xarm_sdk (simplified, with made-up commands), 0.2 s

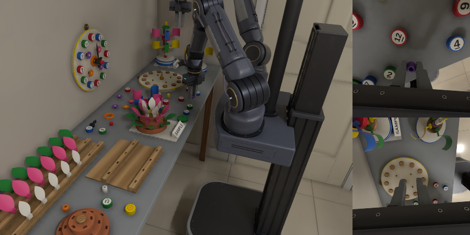R 502 -460 302, 0 0 -100, -100 3 0, 20. L 329 -157 41, 0 0 -100, -53 -85 0, 18. Base. Camera 52 1056 680, 24 -81 -53, -95 -31 4
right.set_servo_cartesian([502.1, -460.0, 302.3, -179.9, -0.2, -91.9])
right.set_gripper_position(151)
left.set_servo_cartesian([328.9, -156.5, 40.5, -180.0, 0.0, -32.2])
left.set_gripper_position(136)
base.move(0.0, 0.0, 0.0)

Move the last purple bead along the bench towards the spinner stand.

right.set_servo_cartesian([502.2, -460.1, 302.3, -179.9, -0.2, -91.9])
left.set_servo_cartesian([328.9, -156.8, 36.8, -180.0, -0.1, -32.2])
left.set_gripper_position(0)
base.move(-0.1, 0.1, 0.0)
